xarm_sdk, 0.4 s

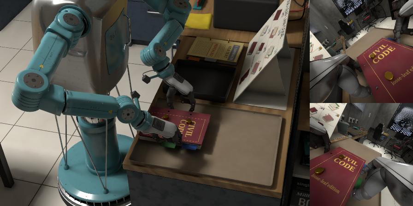R 442 -347 45, -1 33 -94, 100 2 0, 35, tips 15 13 125, 15 82 126, 6 44 74. L 443 -178 43, 0 -12 -99, -100 -3 0, 35, tips 15 -12 124, 15 -80 125, 6 -44 74. Base. Camera 806 -1446 1143, -27 73 -63, 95 30 -5
right.set_servo_cartesian([442.4, -346.6, 44.7, 179.8, -19.4, 91.4])
right.set_gripper_position(306)
right.move_thumb(15.3, 13.0, 124.6)
right.move_index(14.9, 81.7, 126.1)
right.move_middle(6.2, 43.5, 74.2)
left.set_servo_cartesian([442.8, -178.3, 43.1, 180.0, -6.8, -88.3])
left.set_gripper_position(307)
left.move_thumb(14.9, -12.2, 124.2)
left.move_index(14.9, -80.0, 124.8)
left.move_middle(6.3, -43.7, 74.5)
base.move(0.0, 0.0, 0.0)

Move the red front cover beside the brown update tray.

right.set_servo_cartesian([442.5, -343.8, 37.3, 180.0, -20.1, 91.4])
right.set_gripper_position(297)
right.move_thumb(15.0, 14.3, 124.5)
right.move_index(15.2, 81.0, 125.0)
right.move_middle(6.3, 43.5, 73.7)
left.set_servo_cartesian([441.6, -180.6, 37.5, 180.1, -6.9, -88.0])
left.set_gripper_position(297)
left.move_thumb(21.6, -12.9, 124.3)
left.move_index(15.9, -81.0, 125.8)
left.move_middle(6.3, -43.7, 74.1)
base.move(-0.1, 0.1, 0.0)
